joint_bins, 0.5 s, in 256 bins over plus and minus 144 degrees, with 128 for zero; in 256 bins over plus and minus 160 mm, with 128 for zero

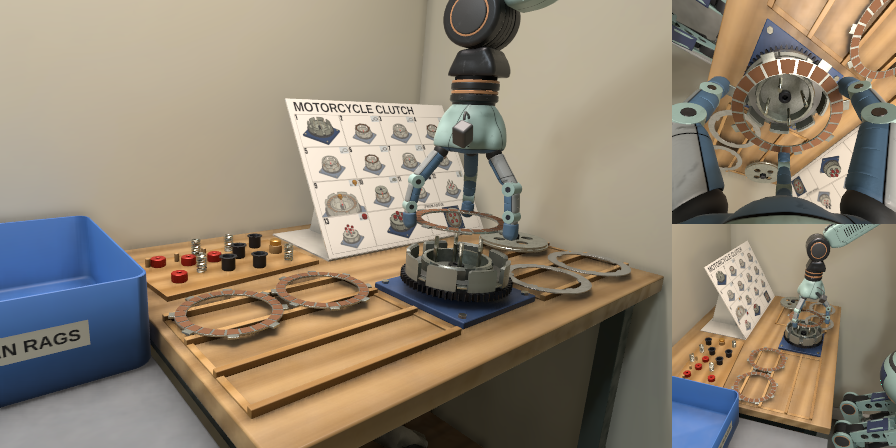R joints -19 3 114 -4 53 11, 363 126 116, -1 0 -100, 98 18 -1, 128, tips 0 -72 147, 62 36 147, -62 36 147. Torso joints 166. Base. Camera -110 584 258, 85 -47 -24, -48 -88 4

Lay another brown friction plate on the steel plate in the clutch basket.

129 128 128 128 127 128 203 128 127 128 128 127 129 128 127 128 128 128 128 128
